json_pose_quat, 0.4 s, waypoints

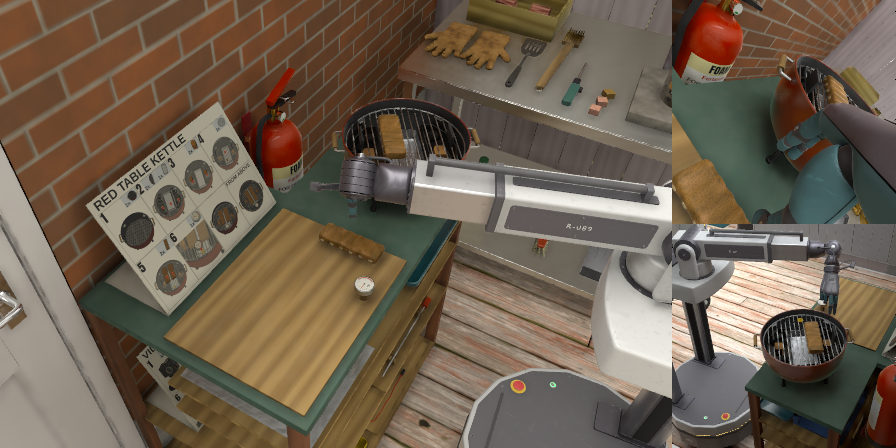R 690 38 1028, 3 -11 -99, 29 -95 11, 63, tips 15 8 122, 24 86 123, 7 87 124, -8 31 78, -18 33 70. Base. Camera 315 977 1981, 29 -64 -71, -91 -42 1
{"arm": {"position": [0.690, 0.038, 1.028], "rotation": [0.057, 0.987, 0.149, 0.007], "gripper": 0.063, "thumb": [0.015, 0.008, 0.122], "index": [0.024, 0.086, 0.123], "middle": [0.007, 0.087, 0.124], "ring": [-0.008, 0.031, 0.078], "little": [-0.018, 0.033, 0.070]}, "base": [0.000, 0.000, 0.000]}

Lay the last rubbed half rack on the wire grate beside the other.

{"arm": {"position": [0.690, 0.051, 0.944], "rotation": [0.053, 0.998, -0.044, -0.005], "gripper": 0.062, "thumb": [0.015, 0.009, 0.122], "middle": [0.007, 0.086, 0.124]}}
